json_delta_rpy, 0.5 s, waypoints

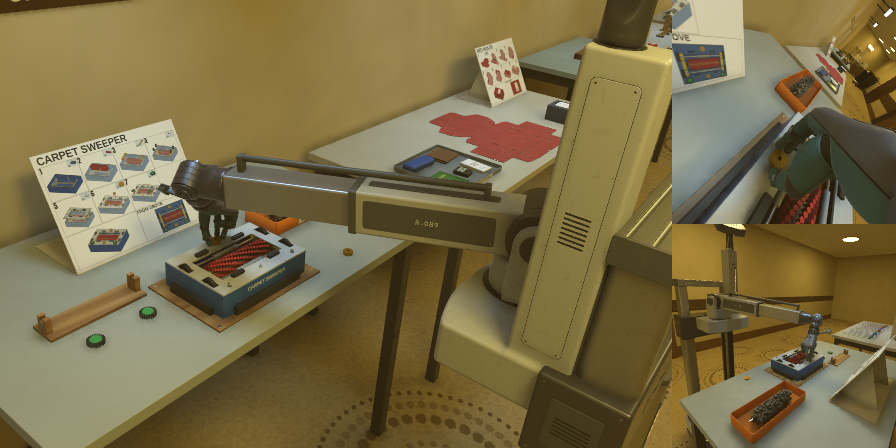R 782 143 87, 0 1 -100, 20 -98 -1, 29, tips 14 25 122, 24 68 124, 6 69 122, -8 28 65, -17 31 57. Base. Camera -285 1101 912, 52 -71 -48, -78 -62 8

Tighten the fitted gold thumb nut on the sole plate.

{"arm": {"position": {"x": -0.4, "y": 0.5, "z": -0.3}, "rotation": {"roll": -0.4, "pitch": -0.3, "yaw": 64.6}, "grip": 0.36, "thumb": {"thumb_x": 0.1, "thumb_y": -2.4, "thumb_z": -0.1}, "index": {"index_x": 0.0, "index_y": 4.4, "index_z": -1.0}, "middle": {"middle_x": 0.0, "middle_y": 3.1, "middle_z": 0.1}, "ring": {"ring_x": -1.1, "ring_y": 3.1, "ring_z": 11.3}, "little": {"little_x": -0.2, "little_y": 0.9, "little_z": 9.4}}, "base": {"forward": 0.1, "left": -0.2, "turn_left": 0.0}}
